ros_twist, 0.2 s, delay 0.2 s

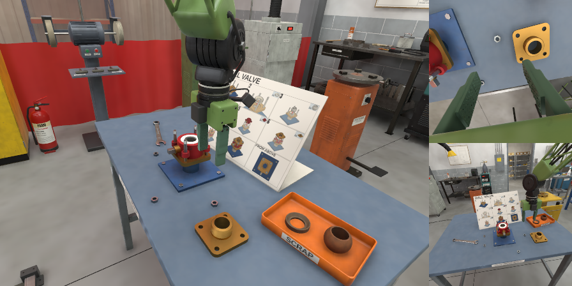R 835 37 167, 0 0 -100, -49 -87 0, 65. Base. Camera 394 -186 466, 79 39 -48, 46 -89 5

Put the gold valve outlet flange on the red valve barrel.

twist: {linear: {x: -0.090, y: -0.102, z: -0.127}, angular: {x: 0.00, y: 0.00, z: 0.00}}
gripper: {position: 0.065}
cmd_vel: {linear: {x: 0.000, y: 0.000}, angular: {z: 0.00}}
